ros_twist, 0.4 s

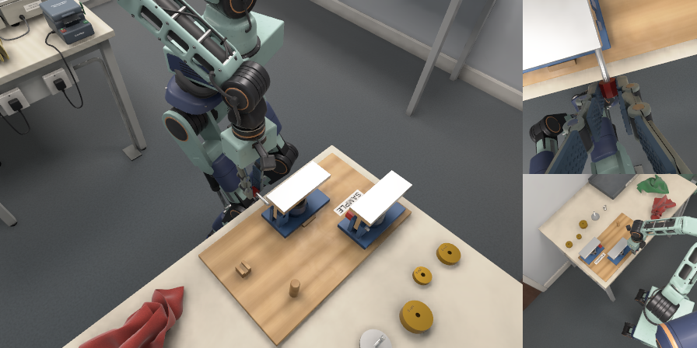R 268 -301 77, 3 -1 -100, -32 -95 0, 18. Camera 535 -726 777, -30 53 -79, 87 50 0

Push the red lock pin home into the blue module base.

twist: {linear: {x: 0.008, y: 0.004, z: 0.000}, angular: {x: 0.01, y: 0.01, z: 0.00}}
gripper: {position: 0.000}
